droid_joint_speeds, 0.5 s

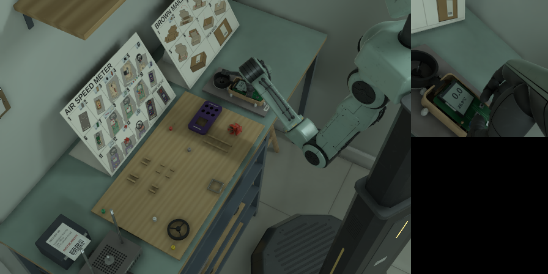R joints -16 7 111 -34 -99 55, 565 32 826, 0 1 -100, 64 -77 0, 15, tips 22 33 127, 23 81 131, 8 52 89, -13 49 80. Torso joints 613. Base. Camera -490 780 2288, 52 -27 -81, -47 -88 -1

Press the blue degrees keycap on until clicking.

[0.00, 0.02, 0.07, -0.01, -0.08, -0.05, 0.86, 0.000, -0.002, 0.001, 0.000, 0.000, 0.000, 0.000, 0.000, 0.000, 0.000, 0.000, 0.000, 0.000, 0.000, 0.000, 0.000]
